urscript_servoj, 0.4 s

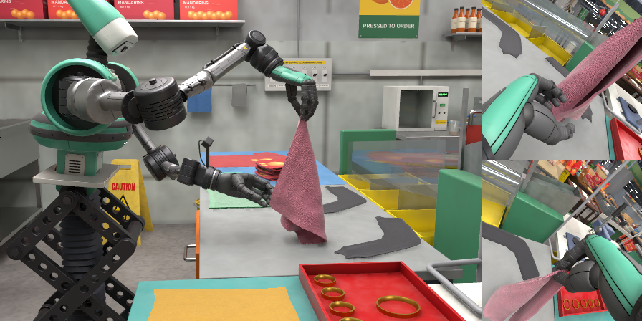R joints 92 48 -63 98 46 -94 60, 604 -249 1135, 16 -8 -98, 91 -36 17, 0, tips 15 41 124, 22 49 125, 7 50 126, -12 47 122, -28 49 110. L joints 39 -5 -72 86 -39 -68 151, 505 -221 922, 61 -72 -33, -76 -64 1, 39, tips 15 -20 124, 21 -73 126, 4 -73 125, -12 -74 122, -28 -75 109. Torso joints 263. Base. Camera 349 -1511 1240, 7 98 -17, 100 -7 0
servoj([1.5976, 0.8357, -1.1070, 1.7189, 0.7994, -1.6441, 1.0485]) # right
rq_move(255) # right
set_thumb([0.015, 0.041, 0.124]) # right
set_index([0.022, 0.049, 0.125]) # right
set_middle([0.007, 0.050, 0.126]) # right
set_ring([-0.012, 0.047, 0.122]) # right
set_little([-0.028, 0.049, 0.110]) # right
servoj([0.6727, -0.0851, -1.2538, 1.4940, -0.6744, -1.1822, 2.6287]) # left
rq_move(152) # left
set_thumb([0.015, -0.020, 0.124]) # left
set_index([0.021, -0.073, 0.126]) # left
set_middle([0.004, -0.073, 0.125]) # left
set_ring([-0.012, -0.074, 0.122]) # left
set_little([-0.028, -0.075, 0.109]) # left
set_torso([0.263])
set_base([0.000, 0.000, 0.0000])

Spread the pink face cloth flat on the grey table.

servoj([1.5994, 0.8366, -1.1057, 1.7205, 0.8013, -1.6468, 1.0483]) # right
set_thumb([0.020, 0.080, 0.102]) # right
set_index([0.018, 0.026, 0.113]) # right
set_middle([0.005, 0.038, 0.119]) # right
set_little([-0.028, 0.050, 0.110]) # right
servoj([0.8114, -0.1641, -1.3339, 1.3093, -0.5886, -1.1705, 2.7382]) # left
rq_move(168) # left
set_thumb([0.015, -0.022, 0.125]) # left
set_index([0.021, -0.072, 0.126]) # left
set_middle([0.004, -0.073, 0.126]) # left
set_ring([-0.012, -0.073, 0.122]) # left
set_little([-0.027, -0.074, 0.109]) # left
set_base([0.000, 0.000, 0.0001])
